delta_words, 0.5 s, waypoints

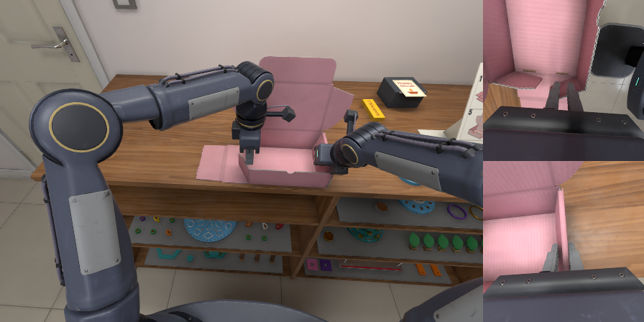R 240 498 446, 1 84 55, 100 3 -7, 17. L 23 470 438, 0 100 0, -7 0 -100, 13. Base. Camera 548, 0 74 67, 100 0 0

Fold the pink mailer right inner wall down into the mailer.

R right 7 down 6 near 2 tipnear 1 tipright 2 close 16 L right 1 tipaway 0 B500500500
